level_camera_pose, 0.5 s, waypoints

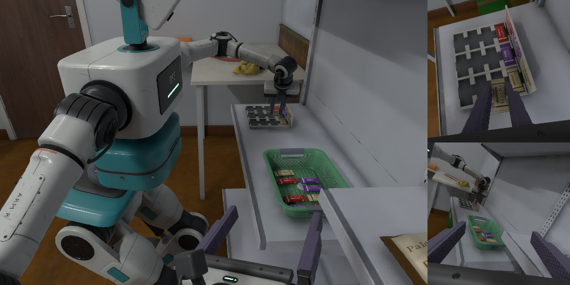R 90 338 346, 45 7 89, 87 -27 -41, 128. L 264 504 1155, 5 86 51, 100 0 -10, 27. Base. Camera 589, 0 50 87, 100 1 0
R523585337545507589587473459128 L566626539505586551600500490027 B500500500

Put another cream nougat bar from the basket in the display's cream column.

R523585337545507589587473458128 L567632547501586552600499500022
